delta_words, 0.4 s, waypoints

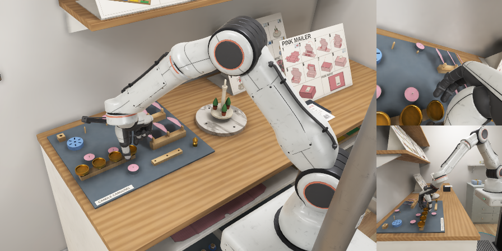R -172 843 983, 1 100 3, 9 -3 100, 55, tips 21 28 177, 34 104 178, 9 104 178, -14 58 94, -31 56 84. Base. Camera 898, 2 60 80, 100 -4 0

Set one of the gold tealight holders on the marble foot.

R down 3 tipaway 0 close 7t500506500i500495500m500495500l501500499 B501500500
